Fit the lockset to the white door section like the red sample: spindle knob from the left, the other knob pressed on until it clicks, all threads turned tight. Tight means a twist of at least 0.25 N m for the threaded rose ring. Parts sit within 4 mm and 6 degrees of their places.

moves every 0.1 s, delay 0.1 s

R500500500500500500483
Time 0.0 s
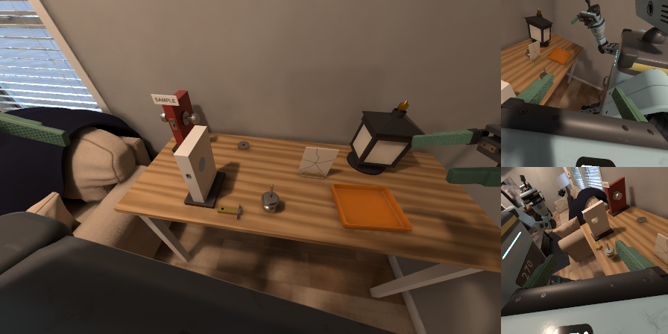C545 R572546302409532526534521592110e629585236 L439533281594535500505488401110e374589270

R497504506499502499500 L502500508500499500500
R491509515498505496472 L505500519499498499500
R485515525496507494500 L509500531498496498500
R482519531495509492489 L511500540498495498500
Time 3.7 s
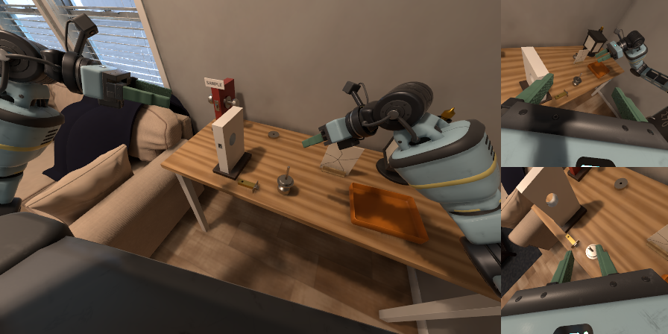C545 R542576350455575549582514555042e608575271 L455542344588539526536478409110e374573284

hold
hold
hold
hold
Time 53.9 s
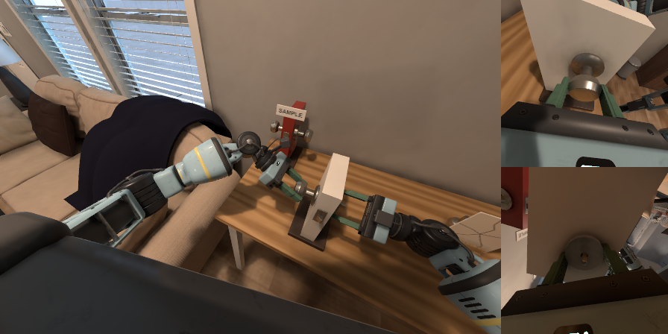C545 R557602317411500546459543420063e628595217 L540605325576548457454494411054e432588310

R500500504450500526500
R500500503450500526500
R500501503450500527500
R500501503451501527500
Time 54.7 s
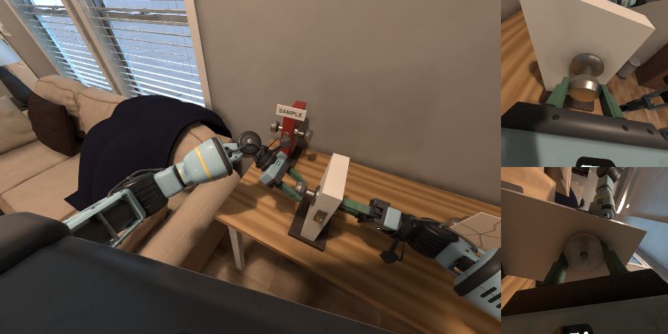C545 R558602317411500545479411459061e635582223 L540605325576548457453494412054e432587310

R501499500
hold
hold
R501499500500500500516
hold
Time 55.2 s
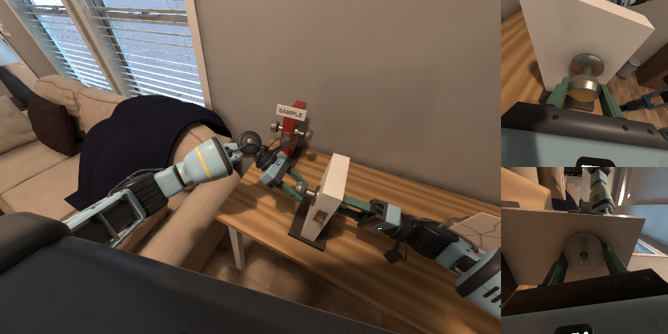C545 R558602317411500546487404475061e636581223 L540605325576548456453494412054e433587310

hold
hold
R500501500510500494500
R500501500530500484500
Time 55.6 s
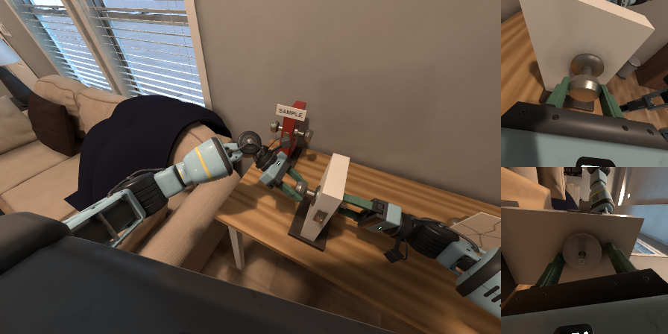C545 R558602317411500546487404475077e636580223 L540605325576548457453495412054e432587310

R500500499545499476500
R500500499549500474500
R500500500549500474500e492518493
R500501500549500473500
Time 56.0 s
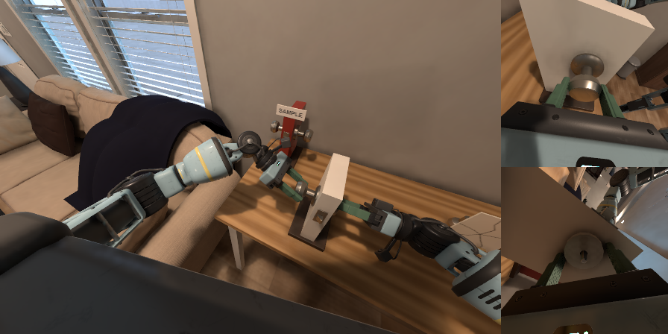C545 R558602317411500546463440429077e634585221 L540605325576548457453495412054e432587310

R501500500550500473500
R500499500550499474500
R500501500549499474500
R500500500549500473500
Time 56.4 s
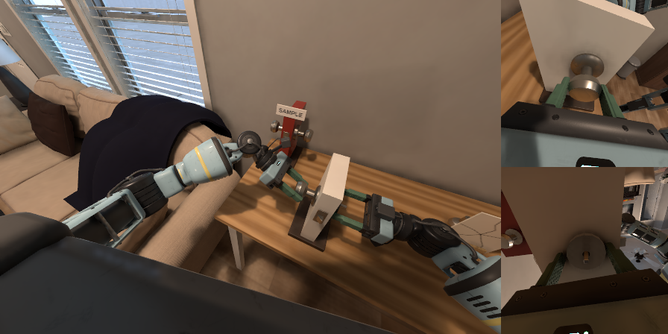C545 R558601317411500545455519413077e630592218 L540605325576548457453495412054e432587310

R500500500550500473500
R500500500549500474500
R500500500550500474500
R500500500550499474500
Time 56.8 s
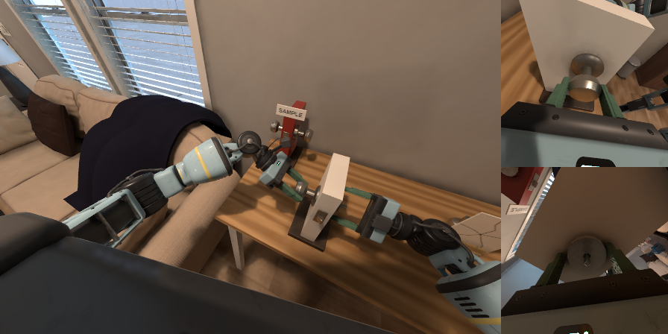C545 R558601317411500546477586454077e625599216 L540605325576548457453495412054e432587310

R500500500549499473500
R500500500549500474500
R500500499550500474500
R500501500550499474500
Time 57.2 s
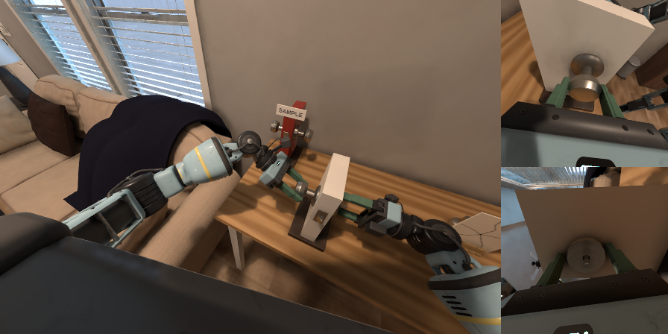C545 R558601317411500546513596526077e619606215 L540605325576548457453495412054e432587310

R500500500549499473500
R500500500549500474500
R501500500550500474500
R501500500549500474500
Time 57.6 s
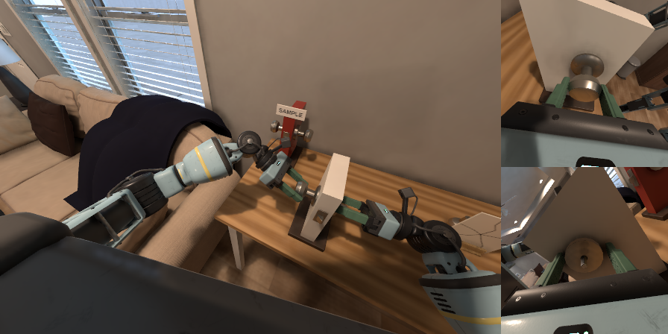C545 R558601317411500546541543581077e612612215 L540605325576548457453495412054e432587310

R500500500550500473500
R500500500550499473500e482511503
R500500500549499473500
R500500500549499473500
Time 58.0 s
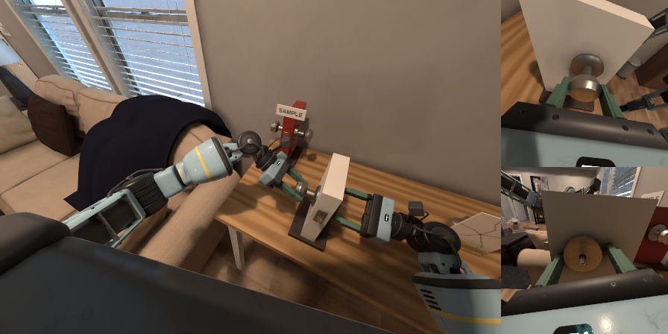C545 R558601317411500546542461582077e604617216 L540605325576548457453495412054e432587310

R500500499540499479500
R500500500524500488500
R500500500510500495500
R501500500503500498500
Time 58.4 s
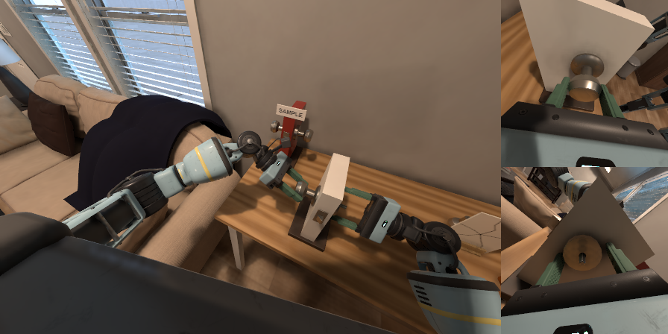C545 R558602317411500546523414546077e600620217 L540605325576548457453495412054e432587310

R501500500
hold
R500500500500500500460
R500500500500500500460
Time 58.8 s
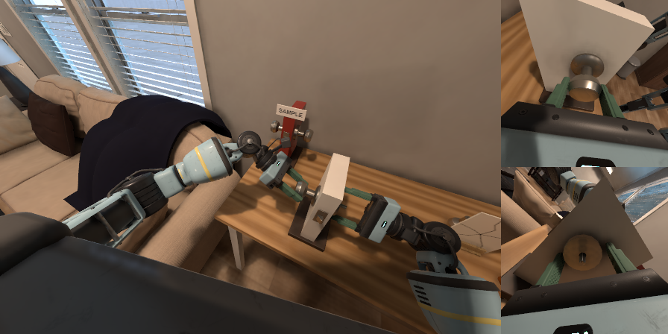C545 R558602317411500546522412543077e600620217 L540605325576548457453495412054e432587310

R500500500500500500460
R501498501500500500490
R501498501489500506490
R501498501470501517490
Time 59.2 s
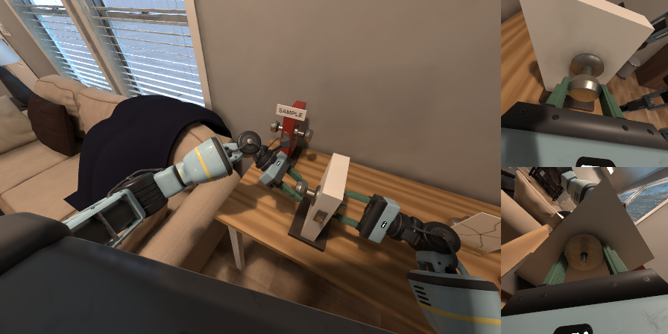C545 R558602317411501545522413545062e600619217 L540605325576548457453495412054e432587310

R501499501456501524500
R501498501450501527500
R501498501450501527500
R502499502450501528500
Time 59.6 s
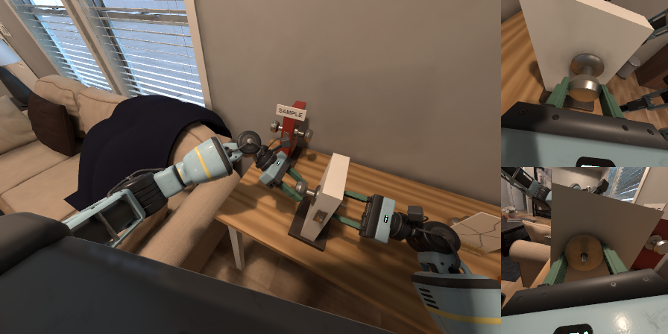C545 R557602316411501545542468585061e605617216 L540605325576548457453495412054e432587310

R502499502449501528500e513491499
R502498502449502527500
R502498502449502527500
R502498503450502527500
